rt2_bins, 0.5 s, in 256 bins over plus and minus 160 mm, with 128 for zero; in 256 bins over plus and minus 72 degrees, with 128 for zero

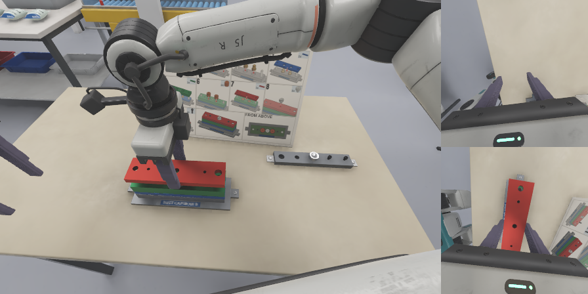R 388 42 103, 0 0 -100, 97 -23 0, 58. L 380 339 131, 0 0 -100, 97 -24 0, 70. Base. Camera 145 -13 467, 62 -11 -77, -18 -98 0

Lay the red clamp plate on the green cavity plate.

0 128 128 121 128 128 128 160 128 128 128 128 128 128 117 128 128 128
